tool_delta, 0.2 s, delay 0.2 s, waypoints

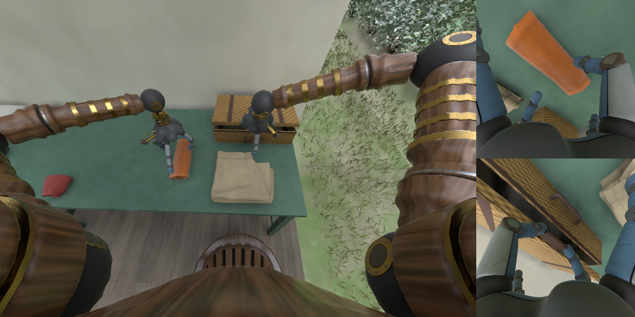R 90 590 592, 2 87 49, -100 0 4, 53, tips 0 -37 178, 139 0 161, 1 36 178, -139 0 162. L -311 649 497, 0 100 0, -100 0 -5, 100, tips 0 59 179, 146 0 157, 0 -60 179, -146 0 157. Base. Head 0 56. Camera 1553, 0 83 55, 100 0 0

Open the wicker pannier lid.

R477500475500499500486t500521491i500500500m500470485r500500500 L500500500500500499499t500500500i500500500m500501500r501500501 B500500500
